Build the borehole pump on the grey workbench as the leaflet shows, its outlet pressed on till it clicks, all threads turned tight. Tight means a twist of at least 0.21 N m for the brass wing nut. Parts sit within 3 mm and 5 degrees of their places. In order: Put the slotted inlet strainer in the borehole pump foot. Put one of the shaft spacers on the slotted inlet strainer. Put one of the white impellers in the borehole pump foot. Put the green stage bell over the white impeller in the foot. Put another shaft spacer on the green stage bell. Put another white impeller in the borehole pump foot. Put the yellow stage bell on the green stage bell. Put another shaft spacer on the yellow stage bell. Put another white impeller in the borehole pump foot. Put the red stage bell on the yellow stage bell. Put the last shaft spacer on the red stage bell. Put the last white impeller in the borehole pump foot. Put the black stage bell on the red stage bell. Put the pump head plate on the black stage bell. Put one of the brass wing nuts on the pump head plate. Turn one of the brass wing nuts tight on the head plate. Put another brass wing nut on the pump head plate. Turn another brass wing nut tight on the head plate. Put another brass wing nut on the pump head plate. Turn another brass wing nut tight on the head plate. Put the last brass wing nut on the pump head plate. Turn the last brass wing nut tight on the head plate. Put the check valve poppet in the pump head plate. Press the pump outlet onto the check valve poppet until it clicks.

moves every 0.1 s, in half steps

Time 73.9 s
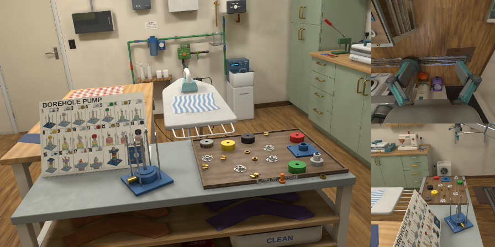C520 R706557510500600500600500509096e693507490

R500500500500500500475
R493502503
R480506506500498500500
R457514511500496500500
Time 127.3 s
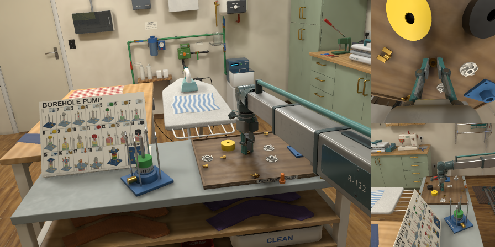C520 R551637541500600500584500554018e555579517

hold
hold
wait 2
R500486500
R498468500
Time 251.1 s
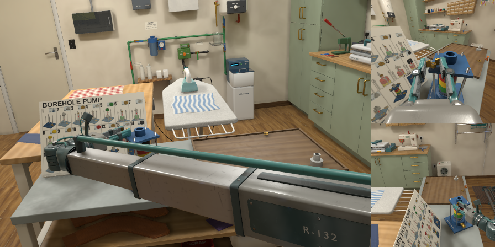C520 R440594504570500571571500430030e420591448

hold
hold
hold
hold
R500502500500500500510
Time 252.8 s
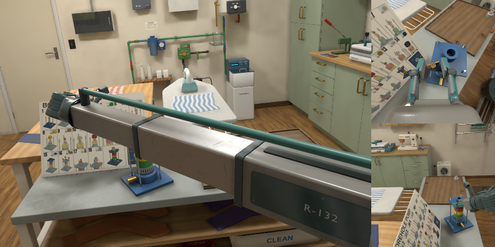C520 R440590504556560557571500430037e426560454

R501486504441500559500
R502486502441500559500
R504488503441500557500
R503490505443500555500
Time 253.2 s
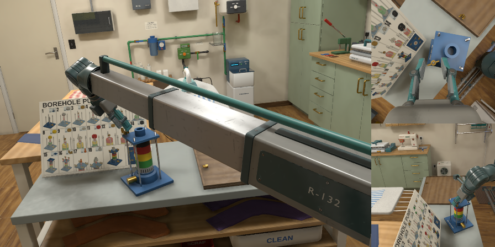C520 R441588505531590531571500430037e439542468

R503492505448500552500
R503494505454500545500
R504496503459500540500
R504496503469500530500
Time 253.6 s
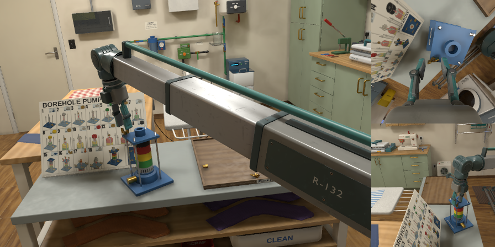C520 R441587505506600505571500430037e452535482

R502498502482500519500
hold
hold
R500500500
hold
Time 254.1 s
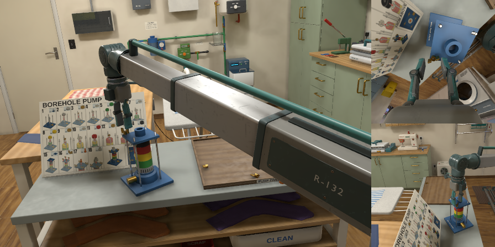C520 R441587505500600500571500430037e457534486

R500500500500496500494
R500500500500478500500
R500500500500454500500
R500500500500424500500
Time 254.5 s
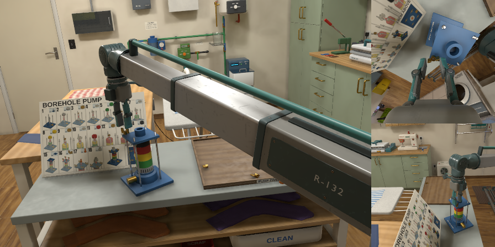C520 R441587505500600500581500441031e457534486

R500500500500400500500
R500500500500388500500
R500500500500382500500
R500500500500380500500
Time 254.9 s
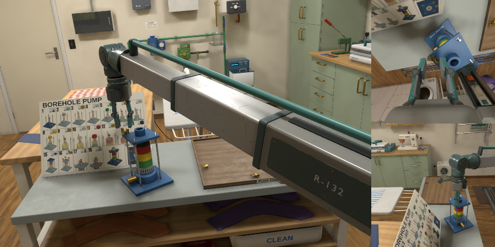C520 R441587505500600500600500500031e457534486

R500500500500382500500
R500502500500396500500
R500504500500416500500
R500510500500446500500
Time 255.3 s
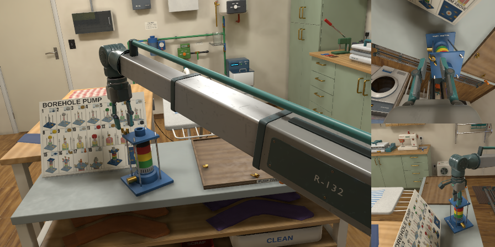C520 R441587505500600500584500555031e457534486

R500516500500472500500
R500514500
hold
hold
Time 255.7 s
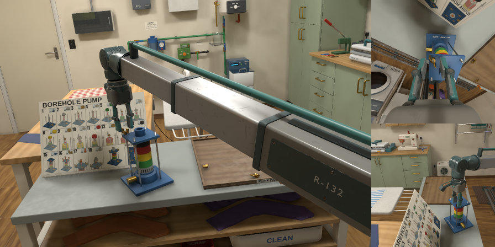C520 R441589505500600500579500561031e457536486

hold
R500500500500522500477
R500500500500548500500
R500500500500584500500
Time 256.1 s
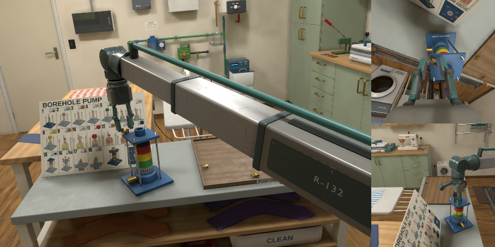C520 R441589505500600500588500548026e457536486

R500500500500610500500
R502500500500626500500
R502500500500634500500
R500500500500636500500
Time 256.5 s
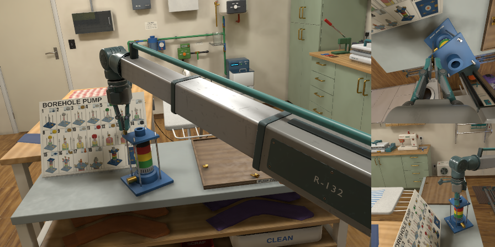C520 R441589505500600500598500480006e457536486

R500500500500636500500
R500500500500636500500
R500500500500636500500
R498500500500636500500
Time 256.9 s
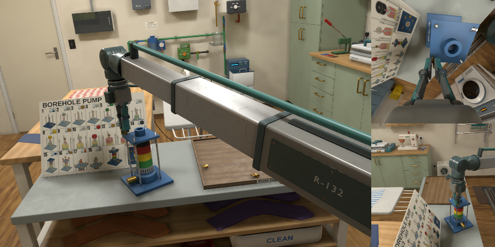C520 R442589505500600500555500417006e457536486

R498500500500636500500
R498500502500636500500
R498500502500638500500
R498500502500638500500
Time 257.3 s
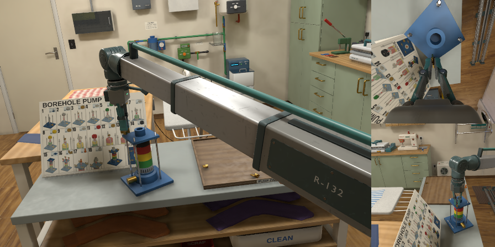C520 R441589505500600500481500402006e457536486

R500500502500630500500
R500500502502594500500
hold
hold
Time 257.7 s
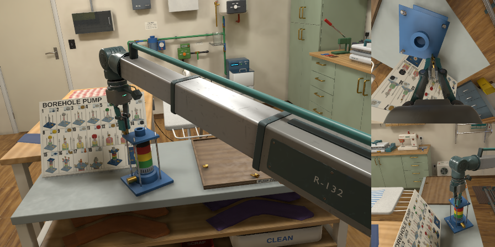C520 R441589505500600500436500423006e457536486

R500500502500504500500
hold
hold
R502494500500500500525
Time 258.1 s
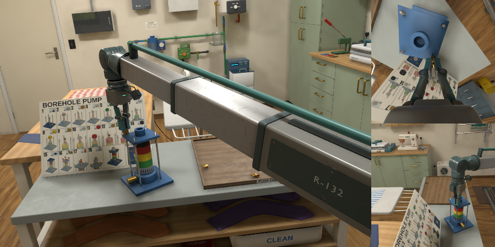C520 R441589505500600500435500424006e456536486

R502490500500496500500
R502486500500478500500
R500488500500452500500
R500492500500416500500
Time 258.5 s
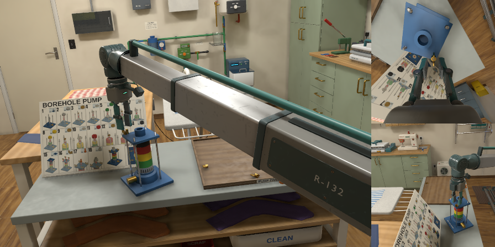C520 R442587505500600500448500415031e457535486

R500496500500384500500
R500498500500364500500
R500500500500356500500
R500500500500354500500
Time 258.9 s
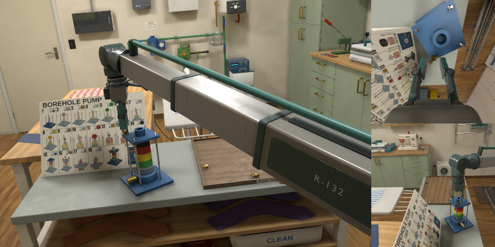C520 R441587505500600500521500402031e457534486

R500500500500352500500
R500500500500352500500
R500500500500352500500
R500500500500352500500
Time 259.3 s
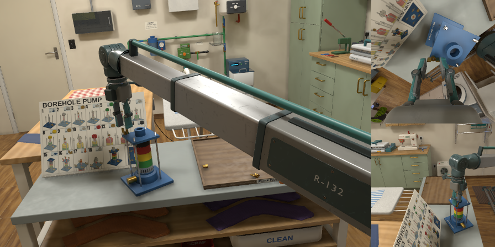C520 R441587505500600500587500451031e457534486

R500500500500352500500
R500500500500352500500
R500500500500352500500
R500500500500352500500
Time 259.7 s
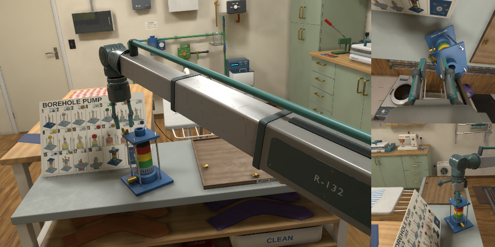C520 R441587505500600500595500533031e457534486

R500500500500354500500
R500500500500354500500
R500500500500352500500
R500500500500352500500
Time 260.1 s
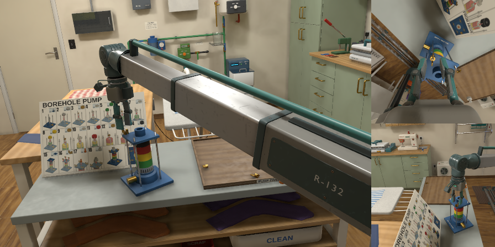C520 R441587505500600500539500592031e457534486

R500500500500352500500
R500500500500352500500
R500500500500352500500
R500500500500352500500
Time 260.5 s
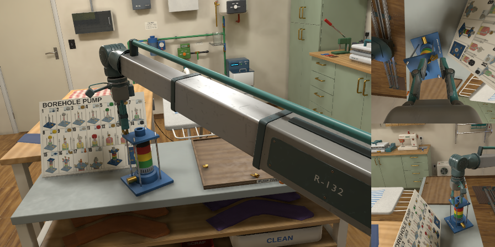C520 R441587505500600500457500590031e457534486

R500500500500352500500
R500500500500352500500
R500500500500354500500
R500500500500354500500
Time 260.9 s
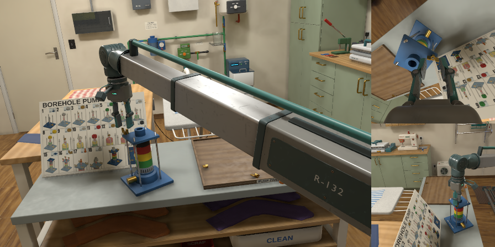C520 R441587505500600500407500537031e457534486

R500500500500356500500
R500502500500376500500
R500504500500404500500
R500510500500442500500
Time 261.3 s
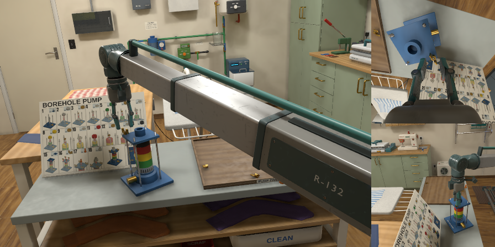C520 R441587505500600500406500466031e456534486

R500514500
R500514500
hold
hold
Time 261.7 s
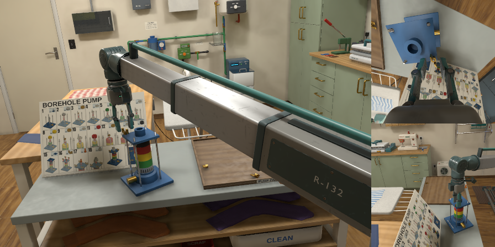C520 R441589505500600500411500455031e456536486

hold
hold
R500500500500522500477
R500500500500548500500
R500500500500588500500
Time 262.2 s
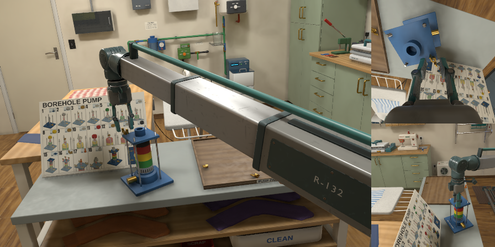C520 R441589505500600500405500469031e457536486

R500500500500620500500
R500500500500640500500
R500500500500650500500
R500500500500652500500
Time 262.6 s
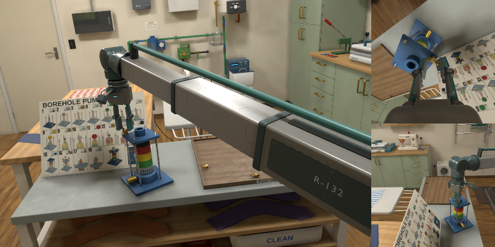C520 R442589505500600500411500545027e457536486

R500500500500654500500
R498500498500652500500
R498500500500652500500
R498500500500652500500
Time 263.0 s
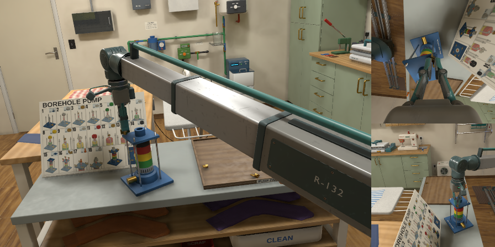C520 R442589505500600500477500597007e457536486

R498500502500654500500
R498500502500654500500
R498500502500654500500
R500500502500654500500
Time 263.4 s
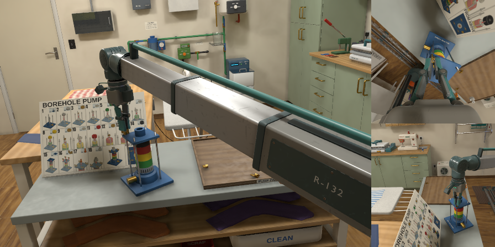C520 R441589505500600500560500580007e457536486

R500500502500654500500
R500500502500654500500
R500500502500652500500
R500500502500652500500
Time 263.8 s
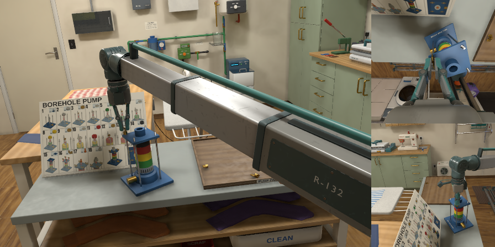C520 R441589505500600500600500505007e457536486

R500500500500654500500
R500500500500654500500
R500500500500654500500
R500500500500652500500
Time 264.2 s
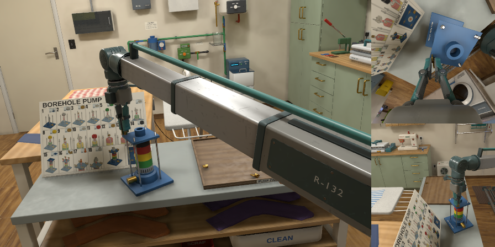C520 R442589505500600500575500434007e457536486

R500500500500654500500
R500500502500654500500
R498500502500654500500
R498500502500652500500
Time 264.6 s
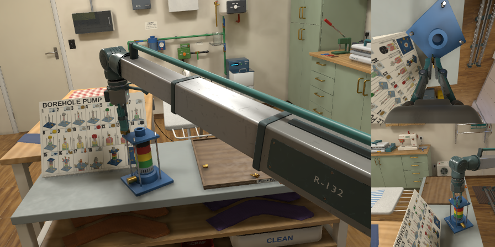C520 R442589505500600500487500401007e457536486

R498500502500644500500
R500500502500604500500
R502500502500558500500
hold
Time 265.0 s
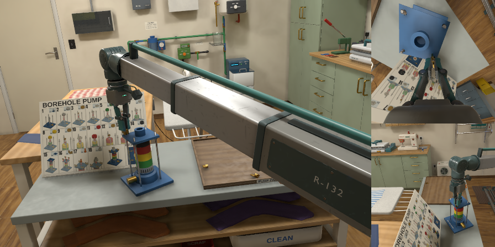C520 R441589505500600499436499423007e457536486

hold
hold
hold
R500494500502500500524
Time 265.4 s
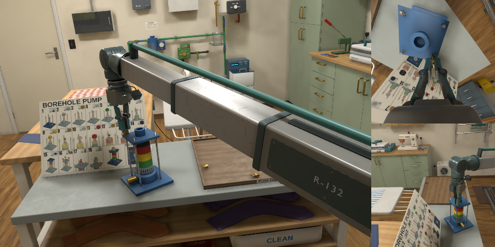C520 R441589505500600499435499424007e457536486

R500490500502496500500
R500486500502478500500
R500488500500452500500
R500492500500416500500
